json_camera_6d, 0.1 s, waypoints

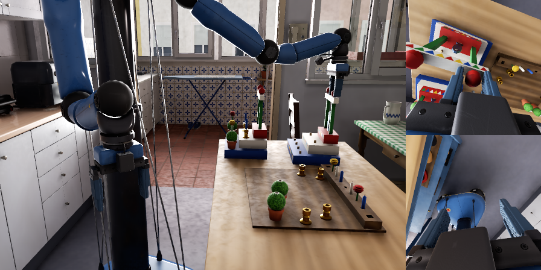R -180 140 719, 0 96 27, -83 15 -54, 94. L 553 -176 1344, -1 97 26, 3 26 -97, 36. Base. Camera 495, 0 -96 -27
{"right": {"position": [-0.180, 0.140, 0.719], "rotation": [0.560, 0.224, -0.798, -0.828, 0.155, -0.538], "gripper": 0.094}, "left": {"position": [0.553, -0.176, 1.344], "rotation": [1.000, -0.001, 0.029, 0.028, 0.258, -0.966], "gripper": 0.036}, "base": [0.000, 0.000, 0.000]}

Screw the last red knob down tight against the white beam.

{"right": {"position": [-0.180, 0.140, 0.719], "rotation": [0.560, 0.223, -0.798, -0.828, 0.155, -0.538], "gripper": 0.094}, "left": {"position": [0.553, -0.176, 1.345], "rotation": [0.635, -0.197, 0.747, 0.772, 0.170, -0.612], "gripper": 0.036}, "base": [0.000, 0.000, 0.000]}
